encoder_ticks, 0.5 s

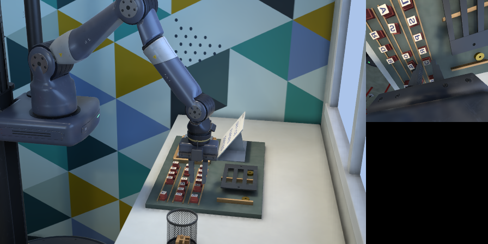R joints 15 63 76 0 42 -105, 553 -131 58, 0 0 -100, 100 0 0, 25. Torso joints 531. Base. Camera 736 -1554 785, -15 92 -36, 99 17 2
2219,2763,2910,2052,2521,851,25,531,0,0,2048

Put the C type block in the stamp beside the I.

2218,2771,2908,2052,2515,852,25,531,0,0,2048
